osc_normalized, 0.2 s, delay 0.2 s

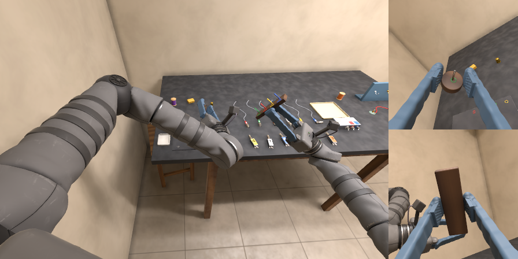R 633 -61 266, 13 83 54, 99 -15 -1, 32. L 657 176 202, 86 50 -8, 31 -65 -69, 33. Camera 98 27 631, 68 24 -69, 33 -94 0

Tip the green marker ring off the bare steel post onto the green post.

[0.000, 0.000, 0.000, 0.000, 0.000, 0.000, 0.65, -0.006, -0.183, 0.096, 0.261, 0.066, -0.181, 0.61]
